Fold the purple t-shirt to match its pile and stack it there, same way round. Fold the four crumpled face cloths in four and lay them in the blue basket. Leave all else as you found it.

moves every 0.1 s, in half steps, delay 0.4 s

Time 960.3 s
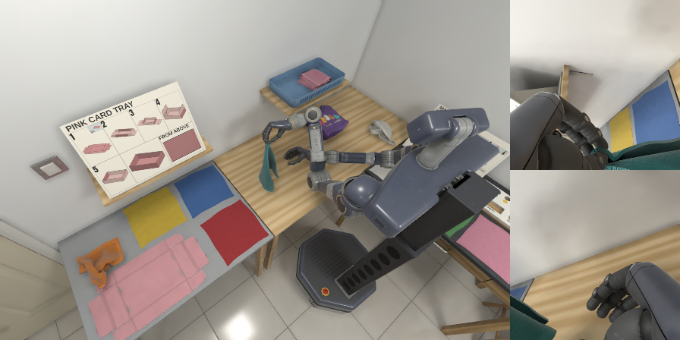C555 R550778465417547471467500594033t515523624i521571625m504571625r487571622l472574609e680758452 L520724450456577455583517448000t515456623i521444626m504444625r487450622l472447609e578745409

hold
hold
hold
hold
hold
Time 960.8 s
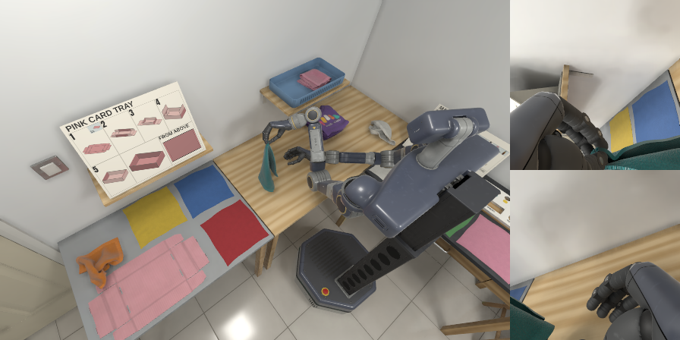C555 R550778465417547471467500594033t515523624i521571625m504571625r487571622l472574609e680758452 L520724450456577455583517448000t515456623i521444626m504444625r487450622l472447609e578745409

hold
hold
hold
hold
hold
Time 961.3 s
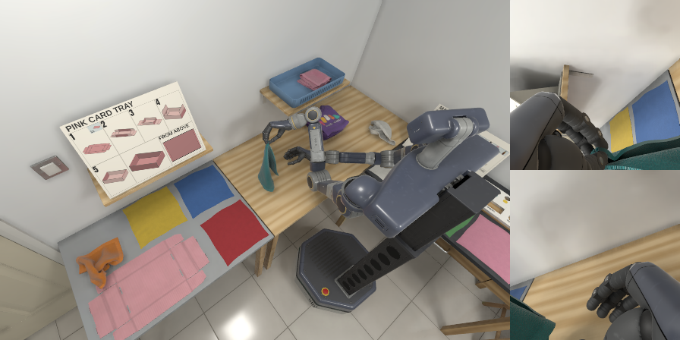C555 R550778465417547471467500594033t515523624i521571625m504571625r487571622l472574609e680758452 L520724450456577455583517448000t515456623i521444626m504444625r487450622l472447609e578745409

hold
hold
hold
hold
hold
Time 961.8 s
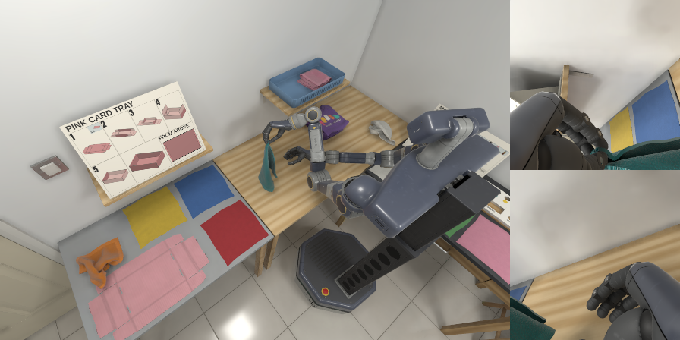C555 R550778465417547471467500594033t515523624i521571625m504571625r487571622l472574609e680758452 L520724450456577455583517448000t515456623i521444626m504444625r487450622l472447609e578745409

hold
hold
hold
hold
hold
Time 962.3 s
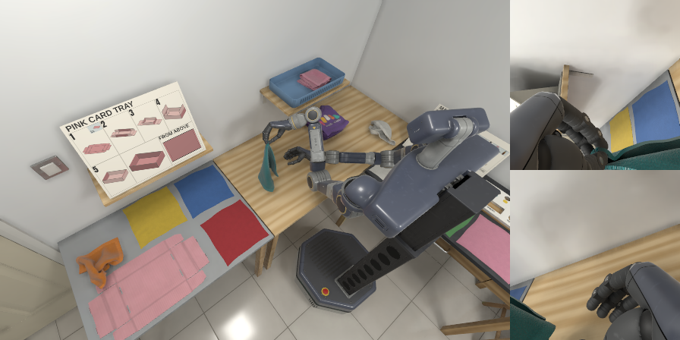C555 R550778465417547471467500594033t515523624i521571625m504571625r487571622l472574609e680758452 L520724450456577455583517448000t515456623i521444626m504444625r487450622l472447609e578745409

R482502501499490501500
R462506507497480503500i500501500l500499500
R453504510497476503500t500504500i500498500m500499500
R455504508497476503500t500501500i500499500r500499500
R455502508499478504500t500503500
R455502508497478506500t500499500l500499500
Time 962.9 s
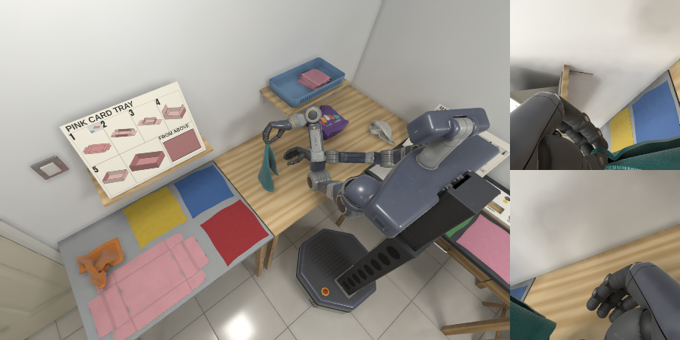C555 R547778465418546466462500592033t515523624i521571625m504571625r487571622l472574609e676754458 L520724449456577455583517448000t515456623i521444626m504444625r487450622l472447609e578745409

R455504508496478504500
R453504510497478503500t500499500i500501500r500499500
R453502510499478504500i500499500
R455502508499478504500t500499500i500501500
R459502507497480503500t500504500i500498500m500499500
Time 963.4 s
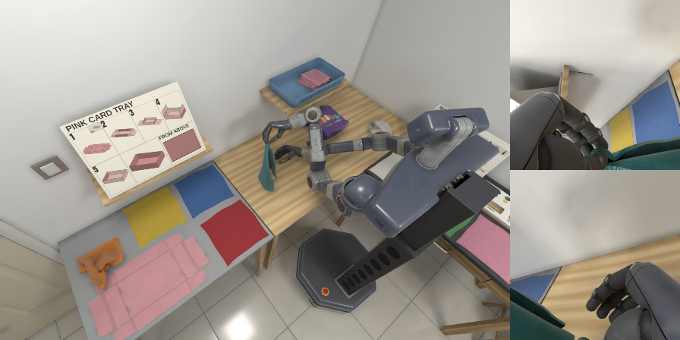C555 R534780467426542447442501582030t515525624i521570625m504570625r487570622l472572609e660737472 L520724450456577455583517448000t515456623i521444626m504444625r487450622l472447609e578745409

R462502507499482501500t500501500i500499500
R473500504500486503500t500503500
R490498501t500498500
hold
hold
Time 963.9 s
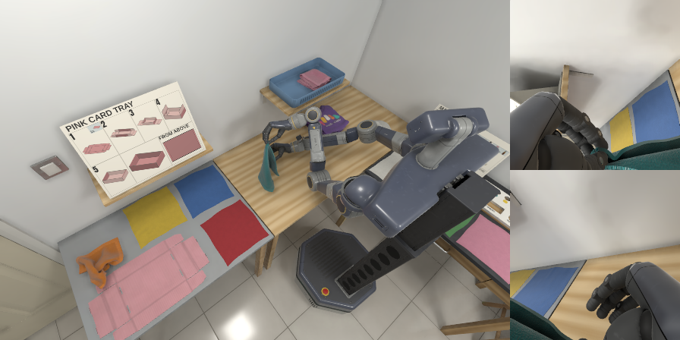C555 R522781469437538432427501568029t515526624i521569625m504569625r487570622l472572609e637726466 L520724450456577455583517448000t515456623i521444626m504444625r487450622l472447609e578745409

hold
hold
hold
R503496497
R504496496
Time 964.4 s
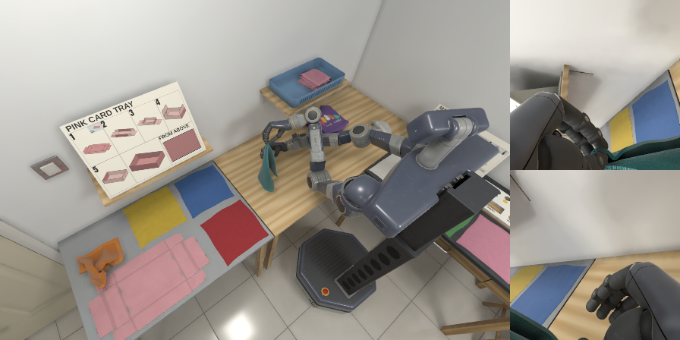C555 R520781470440537429424500565029t515525624i521569625m504569625r487570622l472572609e633727463 L520724450456577455583517448000t515456623i521444626m504444625r487450622l472447609e578745409

hold
hold
hold
hold
hold
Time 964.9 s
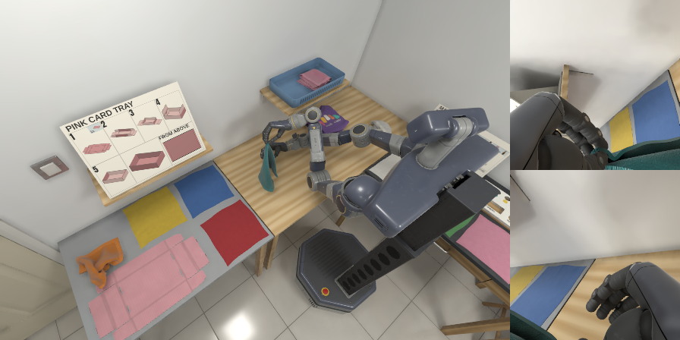C555 R520781470440537429424500565029t515524624i521569625m504569625r487570622l472572609e634727463 L520724450456577455583517448000t515456623i521444626m504444625r487450622l472447609e578745409

hold
hold
hold
hold
hold
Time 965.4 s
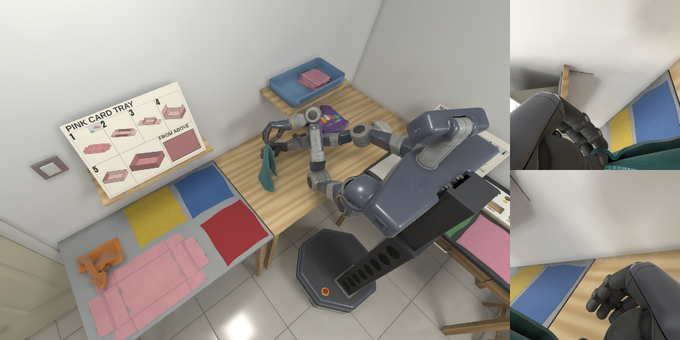C555 R520781470440537429424500565029t515524624i521569625m504569625r487570622l472572609e634726463 L520724450456577455583517448000t515456623i521444626m504444625r487450622l472447609e578745409

hold
hold
hold
hold
hold
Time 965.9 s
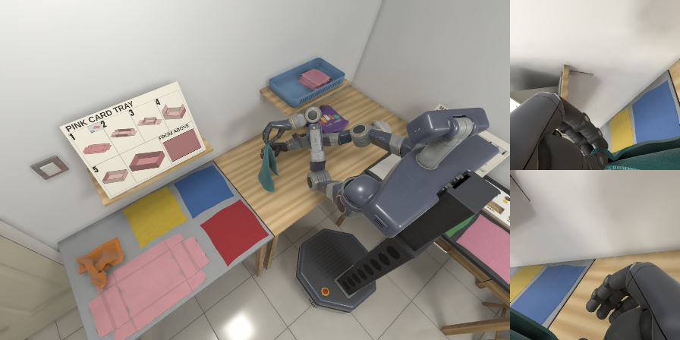C555 R520781470440537429424500565029t515524624i521569625m504569625r487570622l472572609e634726463 L520724450456577455583517448000t515456623i521444626m504444625r487450622l472447609e578745409

hold
hold
hold
hold
R497496477500504500500
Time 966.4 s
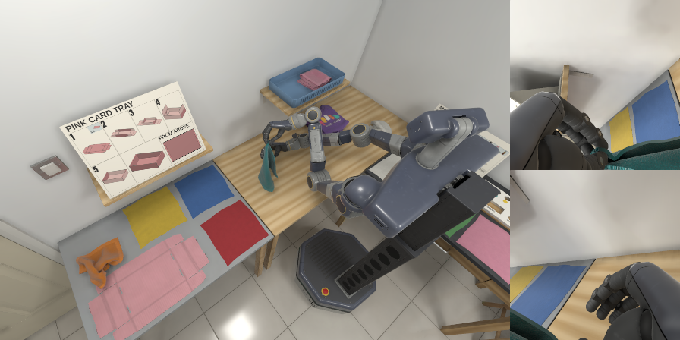C555 R520781470440537429424500565029t515524624i521569625m504569625r487570622l472572609e634726463 L520724450456577455583517448000t515456623i521444626m504444625r487450622l472447609e578745409

R492494458500508500500
R496496459500508500500
R503498469500508500500
R506498472500510500500
R503498472500510500500
R489498466500508500500
R476500465500508500500
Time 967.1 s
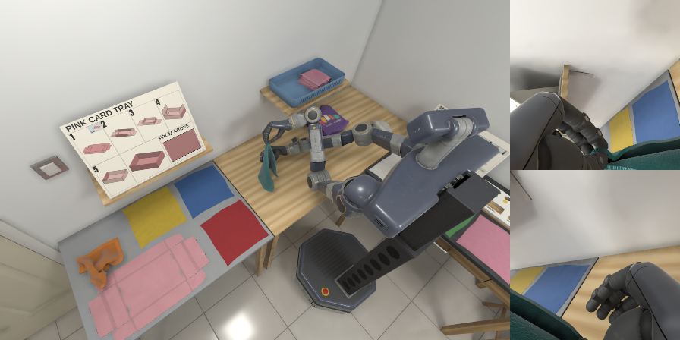C555 R518780462435537434429500570029t515524624i521569625m504569625r487570622l472572609e638728466 L520724449456577455583517448000t515456623i521444626m504444625r487450622l472447609e578745409

R482500473
hold
hold
hold
hold
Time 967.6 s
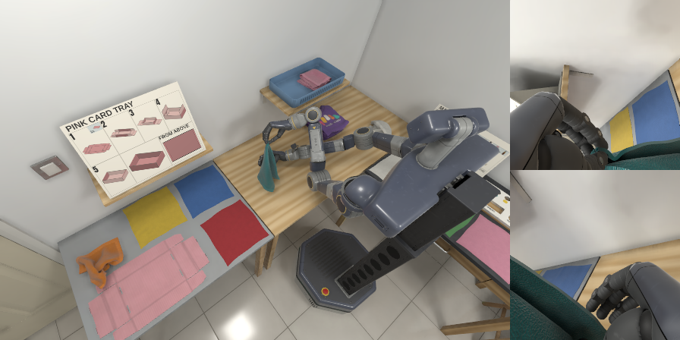C555 R515781455431537438433500574029t515524624i521569625m504569625r487570622l472572609e639733463 L520724449456577455583517448000t515456623i521444626m504444625r487450622l472447609e578745409

hold
hold
hold
hold
hold
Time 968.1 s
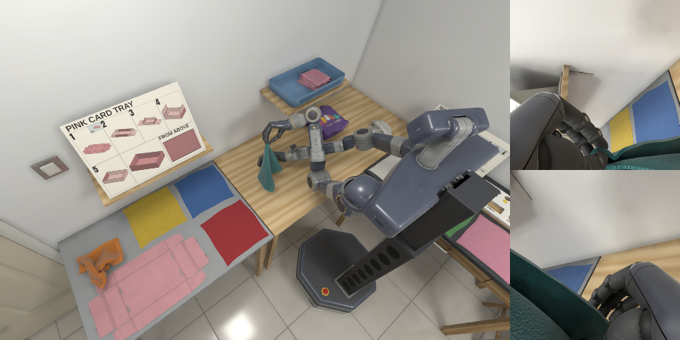C555 R515780455431537438433500574029t515524624i521569625m504569625r487570622l472572609e639733463 L520724450456577455583517448000t515456623i521444626m504444625r487450622l472447609e578745409

hold
hold
hold
hold
hold
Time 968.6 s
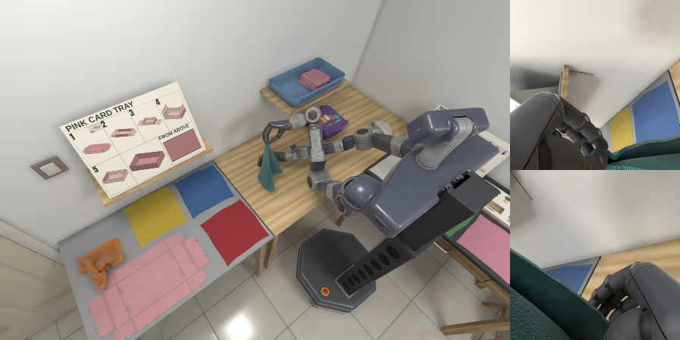C555 R515780455431537438433500574029t515524624i521569625m504569625r487570622l472572609e639733463 L520724450456577455583517448000t515456623i521444626m504444625r487450622l472447609e578745409

hold
hold
hold
hold
hold
